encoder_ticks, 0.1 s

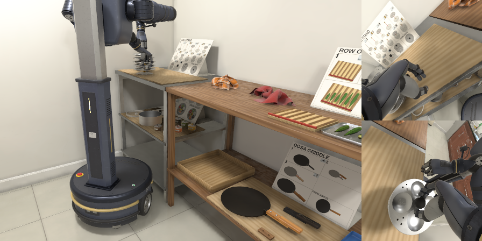R joints 91 10 -97 77 108 -103 -142, 494 -34 1029, 18 10 -98, -86 -47 -21, 37, tips 15 21 124, 24 73 125, 7 73 125, -10 40 66, -21 39 59. L joints 57 8 -94 119 23 -83 67, 324 -127 937, 0 0 -100, -73 68 0, 22, tips 15 -28 124, 23 -65 126, 6 -65 125, -10 -40 66, -21 -39 59. Torso joints 775. Base. Camera -1332 -841 1168, 91 26 -33, 28 -96 2
3082,2164,940,2920,3273,875,435,37,15,21,124,24,73,125,7,73,125,-10,40,66,-21,39,59,2701,2138,980,3406,2315,1100,2805,22,15,-28,124,23,-65,126,6,-65,125,-10,-40,66,-21,-39,59,775,0,0,2048

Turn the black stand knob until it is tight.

3081,2165,941,2920,3275,876,443,28,15,25,124,24,69,125,7,69,125,-10,40,66,-21,40,59,2701,2138,980,3406,2315,1100,2805,22,15,-28,125,23,-66,126,6,-65,126,-10,-40,66,-21,-39,59,775,0,0,2048
